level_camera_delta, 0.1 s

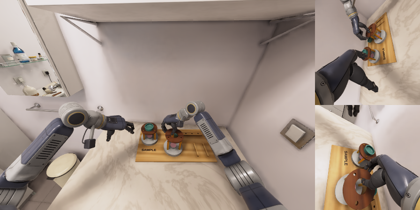R 68 472 454, -1 100 1, -84 -1 55, 28, tips 15 25 125, 24 68 125, 6 67 125, -10 41 63, -22 39 57. L -183 404 366, -10 96 27, -90 3 -44, 96, tips 15 12 123, 23 -106 124, 6 -106 125, -10 -40 66, -21 -39 60. Base. Camera 610, 0 53 85, 100 0 0

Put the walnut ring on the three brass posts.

R500504500499499498485t500504499i500499500m500498500r500500500l500500500 L500500500t500500500i500500500m500500500r500500500l500500500 B500500500
